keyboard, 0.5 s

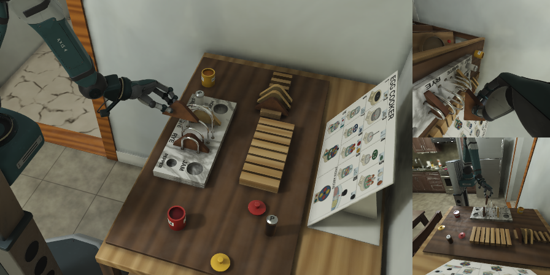R -108 895 953, 81 49 -32, 35 4 94, 9, tips 15 35 125, 21 59 126, 4 59 125. Base. Camera 1066, 0 73 68, 100 0 0

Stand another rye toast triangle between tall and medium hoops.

> d1 f43 w3 k2 q1 l3 x9
